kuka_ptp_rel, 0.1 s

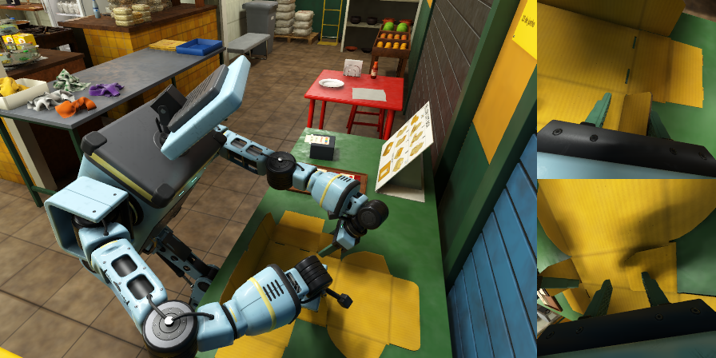R joints 114 32 -85 85 100 -68 48, 587 -86 35, 1 46 -89, 0 -89 -46, 52. L joints 119 -9 -106 12 118 -115 -158, 580 94 38, -57 0 -82, 1 100 -1, 52. Torso joints 317. Base. Camera 643 -661 810, -26 78 -57, 94 33 1

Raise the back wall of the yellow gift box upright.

R: PTP_REL {A1 0.64, A2 0.67, A3 0.78, A4 0.64, A5 0.66, A6 -0.88, A7 0.18}
R: GRIP(59.6)
L: PTP_REL {A1 0.09, A2 -0.23, A3 -0.05, A4 0.00, A5 -0.18, A6 -0.18, A7 0.35}
L: GRIP(11.9)
